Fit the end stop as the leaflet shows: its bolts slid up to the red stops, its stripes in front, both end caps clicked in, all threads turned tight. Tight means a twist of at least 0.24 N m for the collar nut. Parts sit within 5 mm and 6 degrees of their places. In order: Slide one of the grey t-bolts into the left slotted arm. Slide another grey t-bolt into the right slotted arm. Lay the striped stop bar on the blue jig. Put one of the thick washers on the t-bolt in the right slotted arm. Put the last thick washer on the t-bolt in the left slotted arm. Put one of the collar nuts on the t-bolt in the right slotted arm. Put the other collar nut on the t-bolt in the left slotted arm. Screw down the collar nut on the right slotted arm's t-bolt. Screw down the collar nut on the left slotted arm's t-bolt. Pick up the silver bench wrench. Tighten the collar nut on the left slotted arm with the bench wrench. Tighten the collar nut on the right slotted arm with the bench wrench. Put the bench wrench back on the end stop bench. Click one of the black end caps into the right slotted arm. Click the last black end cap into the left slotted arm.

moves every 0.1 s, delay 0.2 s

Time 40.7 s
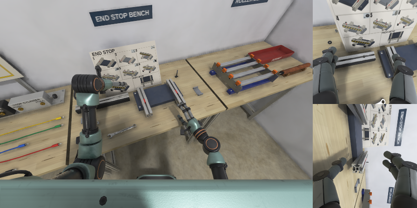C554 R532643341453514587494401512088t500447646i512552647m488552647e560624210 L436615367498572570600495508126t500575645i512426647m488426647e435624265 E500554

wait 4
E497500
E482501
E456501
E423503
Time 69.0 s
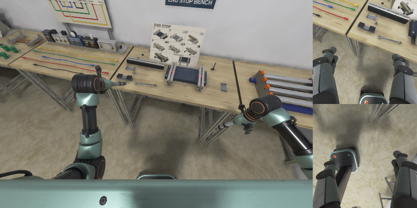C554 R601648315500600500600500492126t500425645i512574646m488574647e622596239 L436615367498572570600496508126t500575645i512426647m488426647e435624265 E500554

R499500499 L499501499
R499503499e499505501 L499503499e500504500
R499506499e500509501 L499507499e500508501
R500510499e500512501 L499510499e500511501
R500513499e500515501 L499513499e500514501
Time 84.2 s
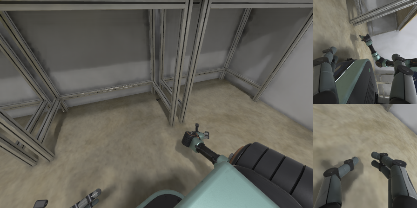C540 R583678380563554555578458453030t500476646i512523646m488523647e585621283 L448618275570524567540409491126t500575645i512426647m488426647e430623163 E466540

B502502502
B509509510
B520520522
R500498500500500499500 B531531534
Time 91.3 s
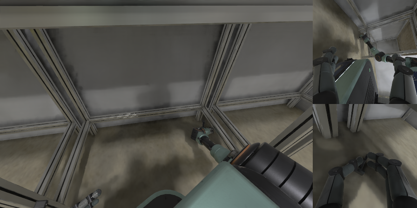C540 R603689400564550558576460450010t500486645i512514646m488513646e577619299 L448618275570524567540409491126t500575645i512426647m488426647e430623163 E466540

R500501500m500501500
R500502500
R500502501
R501502500
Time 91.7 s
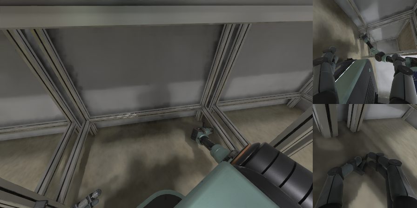C540 R603690400564550558576460450015t500484646i512515647m488515647e576620299 L448618275570524567540409491126t500575645i512426647m488426647e430623163 E466540

R501501500
R501501500
R500502501500499500500
R500502501
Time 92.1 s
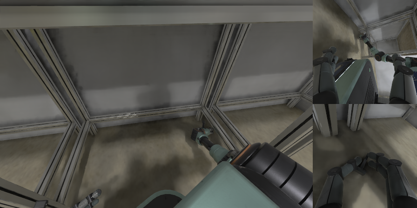C540 R603691400564550558576460450015t500483646i512515647m488515647e575620299 L448618275570524567540409491126t500575645i512426647m488426647e430623163 E466540

R500502500
R501502500
R501503500
R500499499
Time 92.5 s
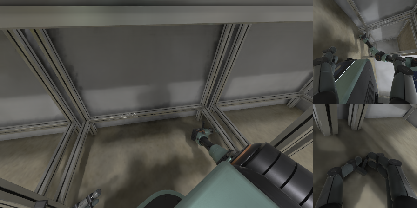C540 R603692400564550558577460450014t500484645i512515647m488515647e575620300 L448618275570524567540409491126t500575645i512426647m488426647e430623163 E466540

Rt500498501
hold
Rt500498501
hold
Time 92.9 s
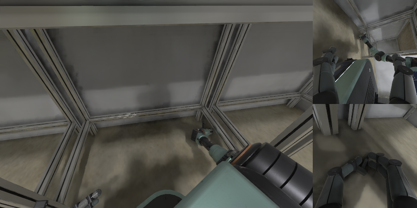C540 R603692400564550558577460450014t500484645i512515647m488515647e575620300 L448618275570524567540409491126t500575645i512426647m488426647e430623163 E466540

hold
hold
R501499500t500498500
Rt500497500
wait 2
Rt500503501i500495500m500495500
hold
R500500500t500504500i500495500m500495500
Rt500506500i500495500m500494500
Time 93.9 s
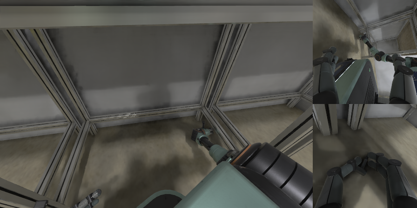C540 R603692400564550558577460450009t500485646i512512647m488512647e575620300 L448618275570524567540409491126t500575645i512426647m488426647e430623163 E466540

Rt500506500i500495500m500494500
Rt500500499i500495500m500499500
Rt500502499i500498499m500497499
Rt500506497i500496498m500495497
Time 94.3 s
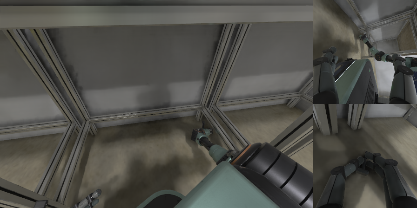C540 R603692400564550558577460450002t500489645i512507647m488509647e575620300 L448618275570524567540409491126t500575645i512426647m488426647e430623163 E466540

Rt500510496i500494497m500492496
Rm500492497
Rm500492497
Rm500491497
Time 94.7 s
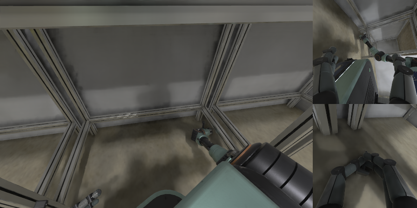C540 R603692400564550558577460450000t500493644i512503645m488508646e575620300 L448618275570524567540409491126t500575645i512426647m488426647e430623163 E466540

R500500500
Rm500491496
Ri500497499
Rt500507497
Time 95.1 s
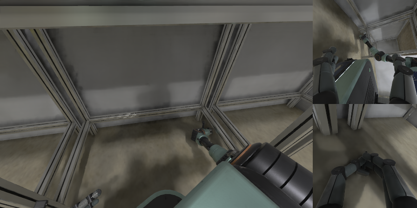C540 R603692400564550558577460450000t500493644i512502645m488507647e575620300 L448618275570524567540409491126t500575645i512426647m488426647e430623163 E466540

Rm500490496
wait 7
R497498497
R493496494
R488495489
R484496485t500506498i500498499m500494497
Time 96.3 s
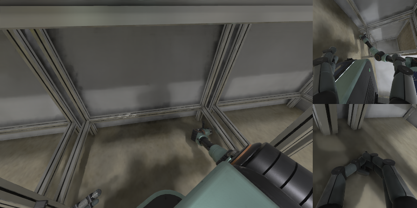C540 R602692399564550558577460450000t500494644i512502645m488506646e575620298 L448618275570524567540409491126t500575645i512426647m488426647e430623163 E466540

R480498482t500504498m500496498
R479499481t500505498
R479498481t500506497i500496498m500496498
R479498481i500495498m500495498
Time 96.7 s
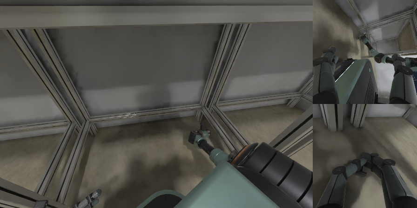C540 R594691392564550558577460451000t500495643i512503645m488503645e577622292 L448618275570524567540409491126t500575645i512426647m488426647e430623163 E466540

R479497481t500503499i500498499m500497499
R479496481t500501500i500500501m500499500
R479495481i500499500
R479494482
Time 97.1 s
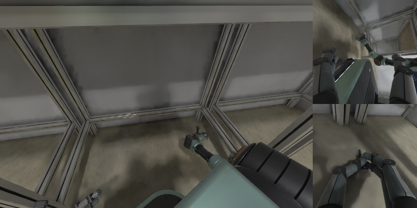C540 R586690385564550558577460450000t500495644i512503645m488503645e576625285 L448618275570524567540409491126t500575645i512426647m488426647e430623163 E466540

R480492482
R481492482t500503499i500498499m500497499
R483493485t500504499i500497499
R487495488t500505498i500496498m500496498
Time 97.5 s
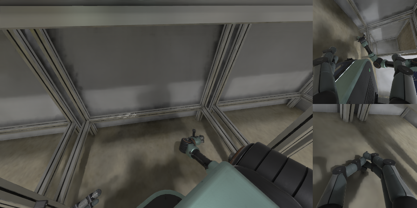C540 R578688377564550558577460450000t500494644i512504646m488503646e575627278 L448618275570524567540409491126t500575645i512426647m488426647e430623163 E466540

R493496494t500506497i500495498m500495498
Rt500507496i500494497m500494497
hold
Rt500501500i500499500m500499500
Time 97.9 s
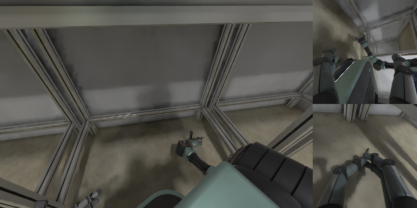C540 R573686373564550558577460450000t500496644i512503645m488503645e573628276 L448618275570524567540409491126t500575645i512426647m488426647e430623163 E466540

Rt500499500i500500501m500500501
hold
Rt500501500i500499500m500499500
Rt500501500m500499499
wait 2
R502498502i500500499m500500499
R505497505t500496500i500505500m500505500
R507497507t500491501i500511501m500511501
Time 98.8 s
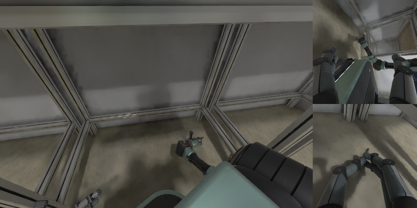C540 R574686374564550558577460450000t500494644i512503646m488503646e574628276 L448618275570524567540409491126t500575645i512426647m488426647e430623163 E466540

R508499507500501499500t500489501i500512501m500512501
R509500508
R509501508
R508501507
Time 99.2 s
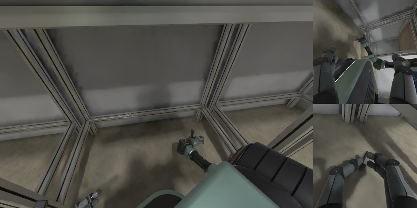C540 R578686377565550558576459450014t500484645i512515647m488515646e575627279 L448618275570524567540409491126t500575645i512426647m488426647e430623163 E466540

R507502506
hold
hold
hold
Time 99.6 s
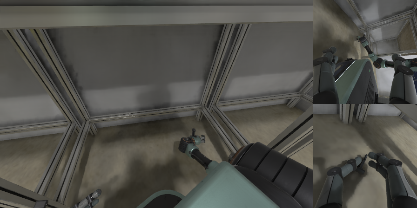C540 R580687379565550558576459450016t500483645i512516647m488516647e575626281 L448618275570524567540409491126t500575645i512426647m488426647e430623163 E466540

R500499500
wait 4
R501501500500499499500
R501503501499498499500
R501503501498498498500
R501502501
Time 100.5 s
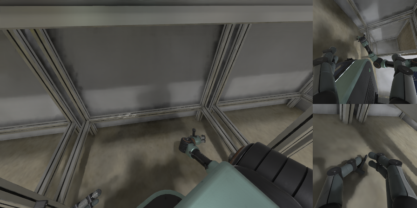C540 R580688379565550558576458451016t500483645i512516647m488516647e575626281 L448618275570524567540409491126t500575645i512426647m488426647e430623163 E466540

R500503500498499499500
R501503500498499499500
R501503500499499499500
R501503500500499499500
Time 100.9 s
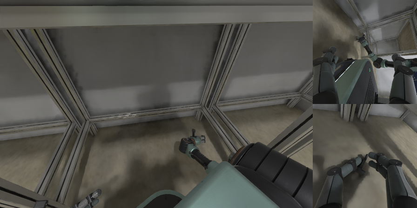C540 R580689379565550558576455454016t500483645i512516647m488516647e575626281 L448618275570524567540409491126t500575645i512426647m488426647e430623163 E466540

R500503500
R500503500
R500504500
R501504500
